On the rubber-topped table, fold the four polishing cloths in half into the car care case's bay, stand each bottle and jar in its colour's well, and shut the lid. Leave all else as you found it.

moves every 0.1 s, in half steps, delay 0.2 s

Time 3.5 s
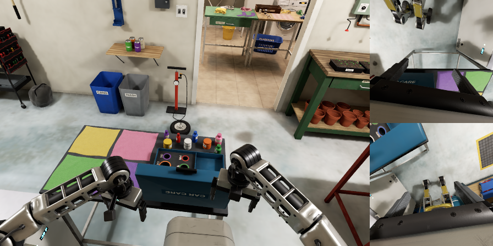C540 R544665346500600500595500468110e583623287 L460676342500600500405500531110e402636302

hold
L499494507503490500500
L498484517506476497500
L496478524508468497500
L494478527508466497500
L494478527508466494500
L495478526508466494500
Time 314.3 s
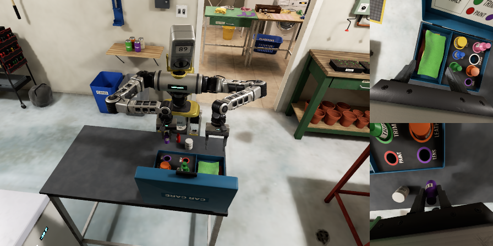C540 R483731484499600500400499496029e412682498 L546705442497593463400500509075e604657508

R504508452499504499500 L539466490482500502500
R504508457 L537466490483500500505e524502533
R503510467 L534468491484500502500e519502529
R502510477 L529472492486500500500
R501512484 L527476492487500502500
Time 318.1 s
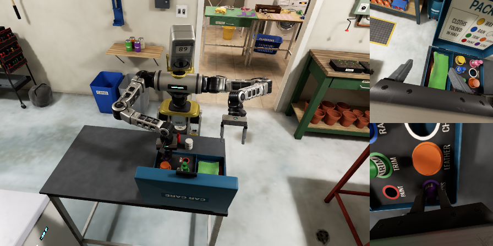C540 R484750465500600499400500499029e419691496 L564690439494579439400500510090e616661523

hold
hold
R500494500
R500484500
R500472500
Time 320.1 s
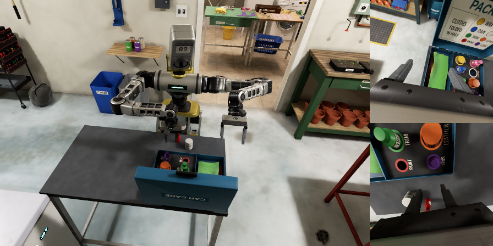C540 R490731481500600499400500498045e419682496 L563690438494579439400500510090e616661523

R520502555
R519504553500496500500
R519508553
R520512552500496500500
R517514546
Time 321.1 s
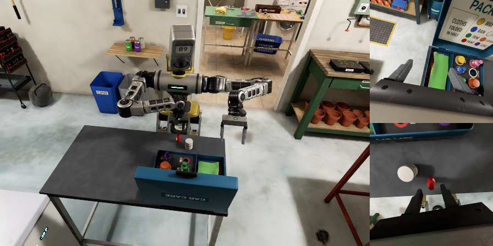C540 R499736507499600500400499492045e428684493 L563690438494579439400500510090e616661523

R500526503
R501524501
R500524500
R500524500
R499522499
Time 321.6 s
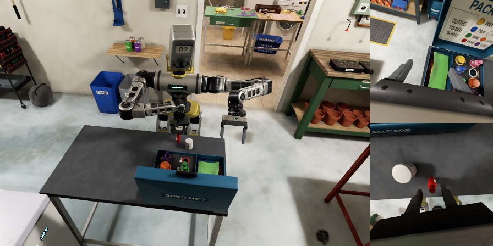C540 R500743508499600500400499492045e429688493 L563690438494579439400500510090e616661523

R499520499
R500520500
R500518500
R500516500
R500514500
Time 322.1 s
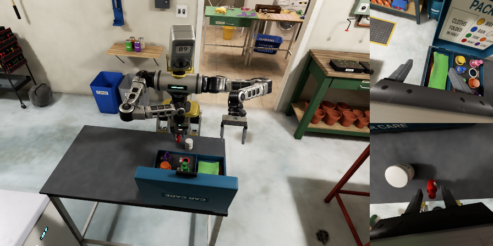C540 R500749508499600500400499492045e429691494 L563690438494579439400500510090e616661523

R500510500
R500508500
hold
hold
hold
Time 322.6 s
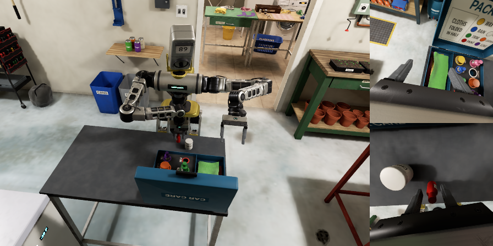C540 R500752508500600500400500492045e429693494 L564690438494579439400500510090e616661523

R500500500500500500496
hold
R500500500500500500496
hold
R500500500500500500496
hold
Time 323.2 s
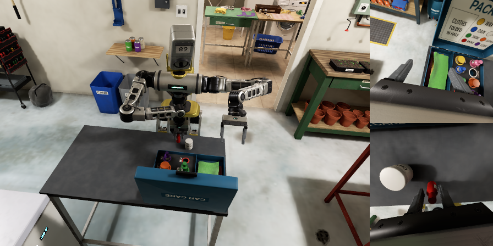C540 R500752508500600500400500492037e429693494 L564690438494579439400500510090e616661523

R500500500500500500496
hold
R500500500500500500496
hold
R500500500500500500496
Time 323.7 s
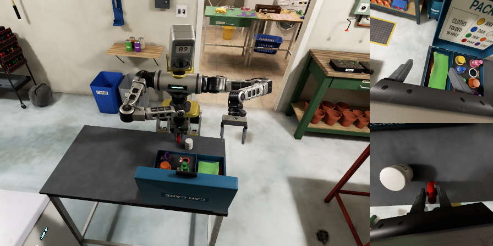C540 R500752508500600500400500492029e429693494 L564690438494579439400500510090e616661523

hold
R500500500500500500496
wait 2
R500492500
R500484500
R500476500499500499500
R500468500
R501462499
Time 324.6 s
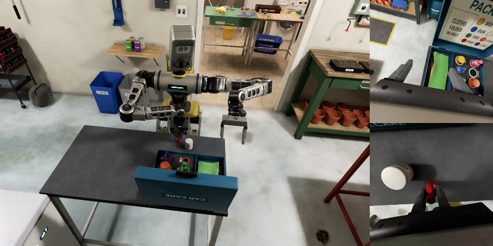C540 R499750508499600500400500492025e429692494 L563690438494579439400500510090e616661523

R501460496
R501456493
R501456490
R503462489
R504470484
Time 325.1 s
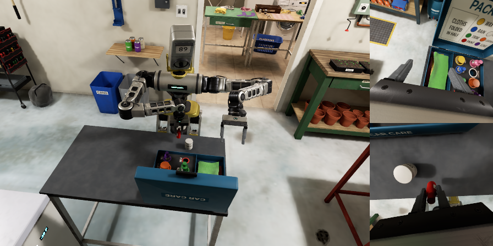C540 R500740507500600500400500492025e429687493 L564690438494579439400500510090e616661523

R506478479
R506486473
R509490462
R511492453
R514494447
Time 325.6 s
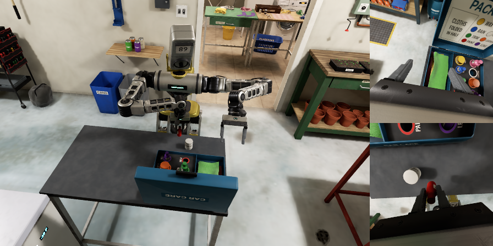C540 R501733502500600500400500492025e429683493 L564690438494579439400500510090e616661523

R515494446
R515496446
R514498447
R513500449
R513502449
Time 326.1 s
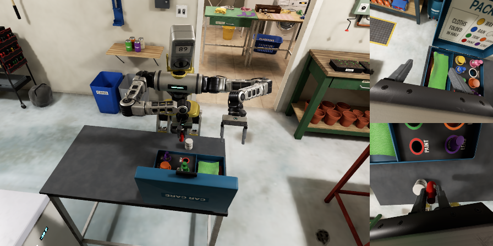C540 R504731488500600500400500492025e433682493 L564690438494579439400500510090e616661523

R513506449
R514508447
R513510452
R511510456
R509512464
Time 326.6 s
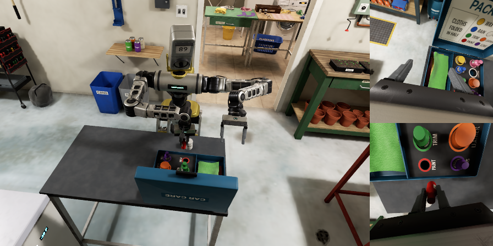C540 R508732474500600500400500492025e438682492 L563690438494579439400500510090e616661523

R506512473
R505512483
R504512487
R504514490
R503516491
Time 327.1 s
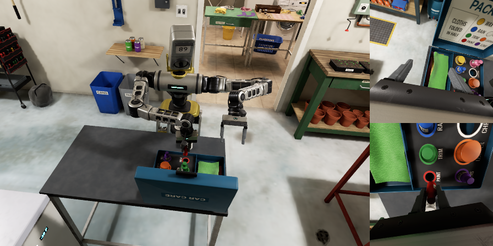C540 R510735465500600500400500492025e443683492 L563690438494579439400500510090e616661523

R501518493
R501516496
R501514496
R501512496
R501510496
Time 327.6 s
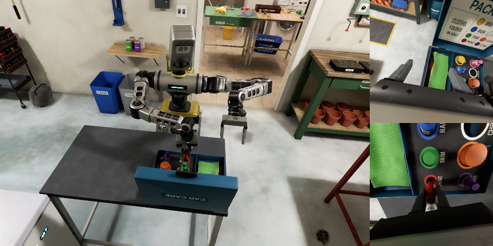C540 R511739463500600500400500492025e445685492 L563690438494579439400500510090e616661523

R501506499
R500502500
hold
hold
R500504500
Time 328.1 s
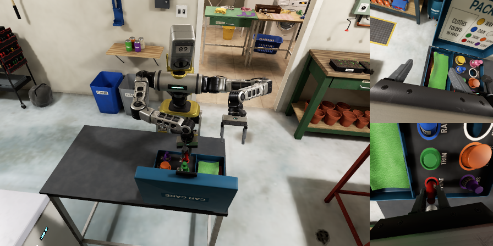C540 R511742462500600500400500492025e445686492 L564690438494579439400500510090e616661523

R500508500
R500512500
R500514500501498501500
R500516500
R500514500500500500500
R500514500
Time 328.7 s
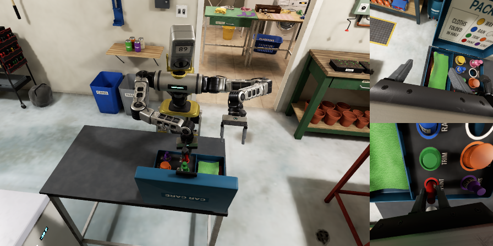C540 R511744462500600500400500492025e446687492 L563690438494579439400500510090e616661523

R499514499
R499514499
R500512500
R500510500
R500508500
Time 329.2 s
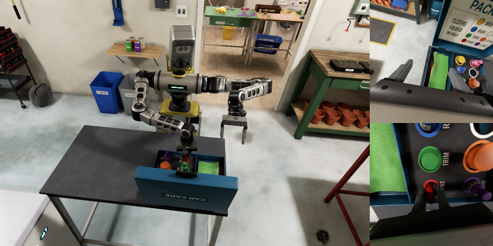C540 R511748462500600500400500492025e446689493 L564690438494579439400500510090e616661523

R500508500
R500508500
R501506501
R501504501
hold
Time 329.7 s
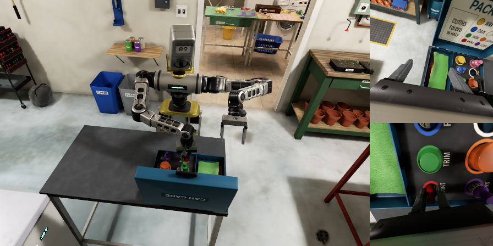C540 R511750462500600500400500492025e446690493 L563690438494579439400500510090e616661523

hold
R500502500500500500514
hold
hold
hold
R500494500
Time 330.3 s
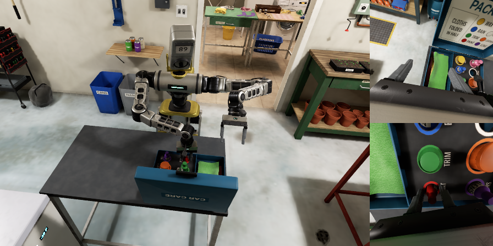C540 R511751462500600500400500492039e446690493 L564690438494579439400500510090e616661523

R500484500
R500474500
R500466500
R499460501500500500504
R499462504
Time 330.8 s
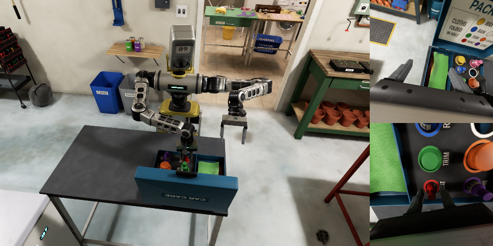C540 R511747462500600500400500492039e446689493 L564690438494579439400500510090e616661523

R500464508500500500504
R502464513
R503468517499500499503
R502476521497500500500
R502486527497500500504
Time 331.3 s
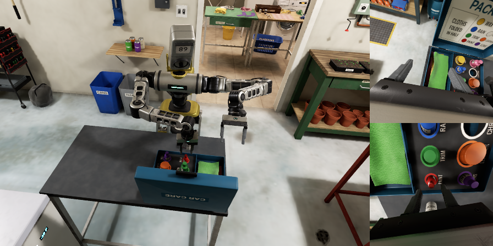C540 R511737464500600500400500492050e445684492 L564690438494579439400500510090e616661523

R504494531497500500500
R507500539496500499504
R507502548494500500500
R509500555494500500504
R510500556494500500500
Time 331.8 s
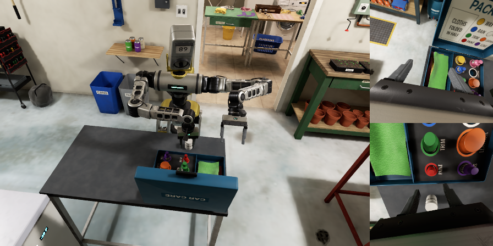C540 R512734473501600496400500492058e442682492 L564690438494579439400500510090e616661523

R509502555494500500504
R508502549494500500500
R507504542494500500500
R505508535496500499500
R505516530
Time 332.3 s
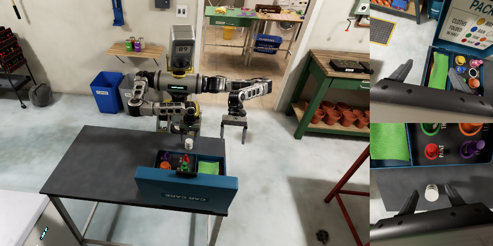C540 R515735487500599490400500492066e442681492 L563690438494579439400500510090e616661523

R504522525497500500500
R505526521497500500503
R502526516497500500500
R502524510
R502522504
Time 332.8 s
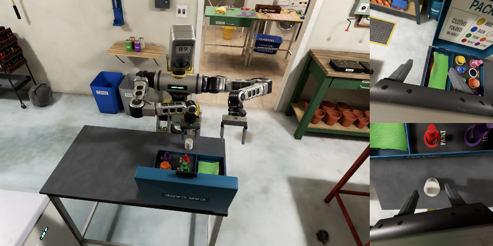C540 R516740494501599487400500492066e444683492 L564690438494579439400500510090e616661523

R501522501
R500522500
R500522500
R500520500
R500518500
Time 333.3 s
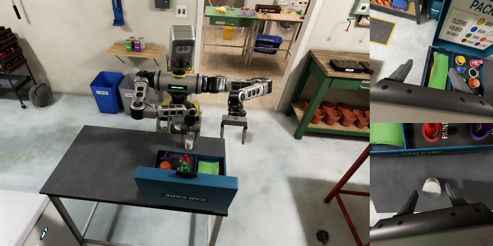C540 R516746495501599486400500492069e444686492 L563690438494579439400500510090e616661523

R500516500
R500514500500500500497
R500508500
R499504501
hold
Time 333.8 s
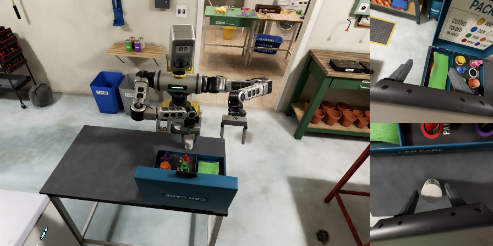C540 R516750496501599486400500492066e444688493 L564690438494579439400500510090e616661523

hold
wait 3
R500500500500500500496
hold
R500500500500500500496
hold
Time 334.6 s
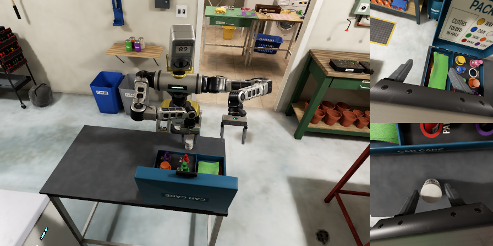C540 R516751496501599486400500492062e444689493 L564690438494579439400500510090e616661523

R500500500500500500496
hold
R500500500500500500496
hold
R500500500500500500496
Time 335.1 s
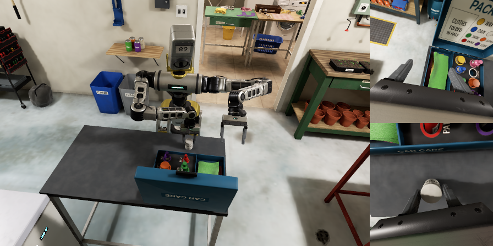C540 R516751496501599486400500492054e444689493 L564690438494579439400500510090e616661523

hold
R501500499500500500496
hold
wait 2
R500494500
R500484500
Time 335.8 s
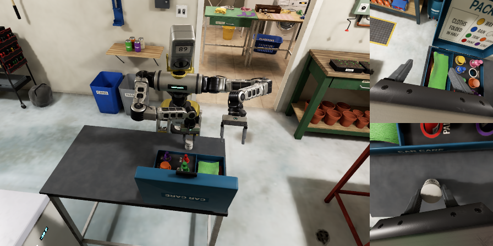C540 R516751496501599487400500492047e444689493 L563690438494579439400500510090e616661523

R500474500
R500468500
R499464499
R497460497
R497454494
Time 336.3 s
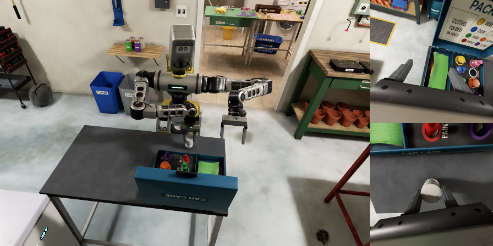C540 R516745496501599487400500492047e444686492 L564690438494579439400500510090e616661523

R495450490
R493450487
R491454486
R490460485
R490466482
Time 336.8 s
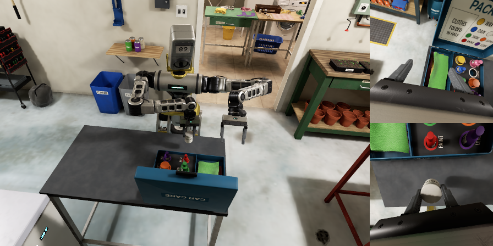C540 R515732493501599486400500492047e443680492 L563690438494579439400500510090e616661523

R488472475
R481480468
R475484457499502499500
R472484448
R469486440500504500500
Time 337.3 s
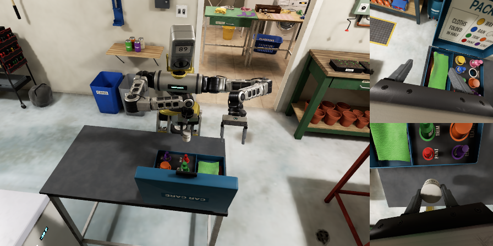C540 R511725487501599487400500492047e439675492 L564690438494579439400500510090e616661523

R466488434
R463492435500502500500
R463494435500504500500
R463498435
R464500433
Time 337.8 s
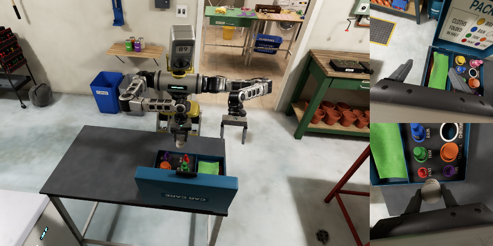C540 R502722470501599487400500495047e432675493 L563690438494579439400500510090e616661523

R461502430499502499500
R460502426
R461502428499504501500
R464502433
R467502442500502500500
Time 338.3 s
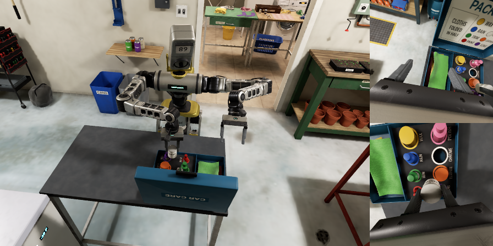C540 R491722451501599487400501497047e428675494 L563690438494579439400500510090e616661523

R472504448
R479508458500502500500
R482512467499502501500
R485516472497502500500
R487522474
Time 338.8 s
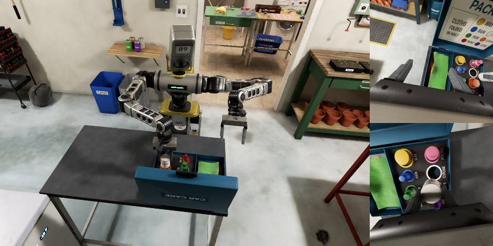C540 R484724437500599487400500499047e431676493 L563690438494579439400500510090e616661523

R489524479500502500500
R493524487
R497524494
R498524496
R500524497
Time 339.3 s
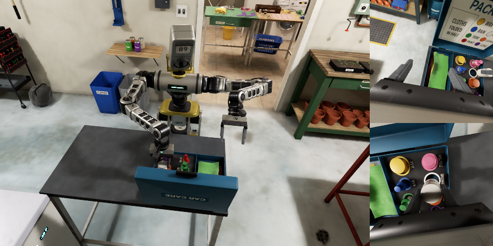C540 R481730432500599486400500500047e432679493 L564690438494579439400500510090e616661523

R500526500
R500526500
R499524499
R500522500
R500520500
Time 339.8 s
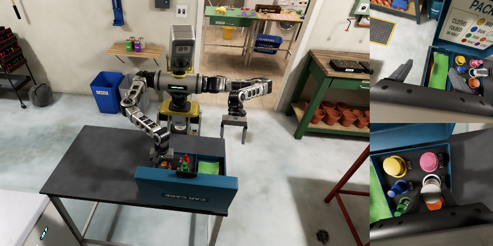C540 R480737431500599486400500501047e433682493 L563690438494579439400500510090e616661523

R500514500
R500508500
hold
R500500500
hold
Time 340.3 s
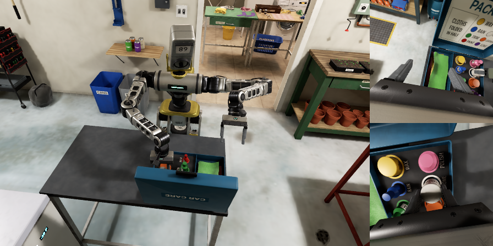C540 R480741431500599486400500501047e433685493 L564690438494579439400500510090e616661523

hold
R501502499
R501506499
R500510500
R500512500
R500512500
R500512500
R500514500
